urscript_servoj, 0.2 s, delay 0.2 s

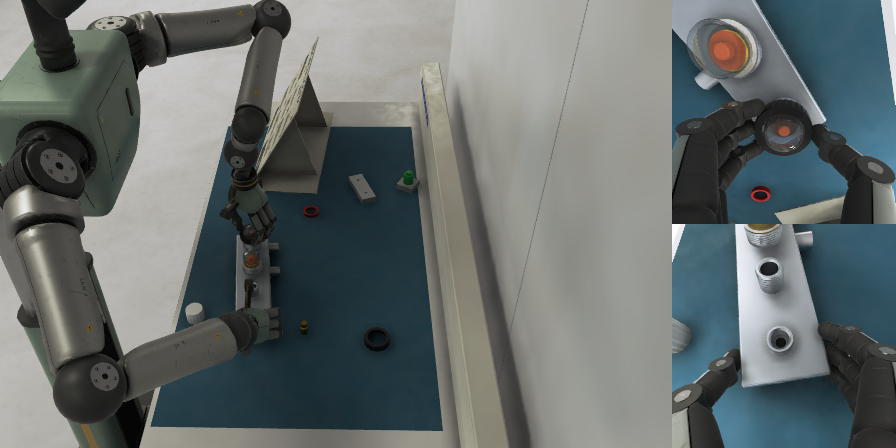R joints 40 61 -80 113 -36 3 122, 361 -104 932, -2 71 -70, 100 3 1, 76, tips 0 -49 145, 23 40 147, 0 45 147, -23 47 146. L joints 90 32 -119 130 -67 -18 154, 330 143 982, 0 1 -100, -86 51 1, 51, tips 0 34 145, 23 -27 146, 0 -35 147, -23 -26 146. Torso joints 905. Base. Camera 583 -1103 2095, -3 75 -66, 100 2 -1
servoj([0.6975, 1.0579, -1.4001, 1.9703, -0.6363, 0.0499, 2.1342]) # right
rq_move(101) # right
set_thumb([0.000, -0.049, 0.145]) # right
set_index([0.023, 0.040, 0.147]) # right
set_middle([0.000, 0.045, 0.147]) # right
set_ring([-0.023, 0.047, 0.146]) # right
servoj([1.5702, 0.5520, -2.0826, 2.2765, -1.1764, -0.3215, 2.6919]) # left
rq_move(151) # left
set_thumb([0.000, 0.034, 0.145]) # left
set_index([0.023, -0.027, 0.146]) # left
set_middle([0.000, -0.035, 0.147]) # left
set_ring([-0.023, -0.026, 0.146]) # left
set_torso([0.905])
set_base([0.000, 0.000, 0.0000])

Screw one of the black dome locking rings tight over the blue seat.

servoj([0.6970, 1.0573, -1.4002, 1.9698, -0.6367, 0.0498, 2.1373]) # right
rq_move(131) # right
set_thumb([0.000, -0.044, 0.145]) # right
set_middle([0.000, 0.040, 0.147]) # right
set_ring([-0.023, 0.040, 0.146]) # right
servoj([1.5282, 0.5479, -2.0985, 2.2396, -1.1538, -0.3584, 2.6581]) # left
rq_move(181) # left
set_thumb([0.000, 0.023, 0.143]) # left
set_index([0.023, -0.023, 0.145]) # left
set_middle([0.000, -0.025, 0.145]) # left
set_ring([-0.023, -0.023, 0.145]) # left
